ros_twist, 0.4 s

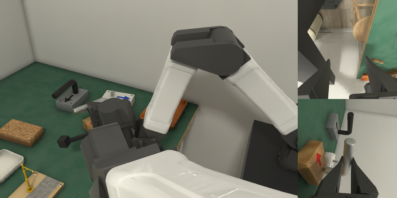R 603 -253 95, 70 -70 -11, 10 -5 99, 18. L 285 49 111, -5 -51 -86, 99 5 -9, 75. Camera 207 265 557, 32 -77 -56, -91 -40 4

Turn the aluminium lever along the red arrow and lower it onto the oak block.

right_twist: {linear: {x: 0.000, y: 0.000, z: -0.019}, angular: {x: 0.00, y: 0.01, z: 0.01}}
right_gripper: {position: 0.008}
left_twist: {linear: {x: 0.000, y: 0.000, z: 0.000}, angular: {x: 0.00, y: 0.00, z: 0.00}}
left_gripper: {position: 0.075}
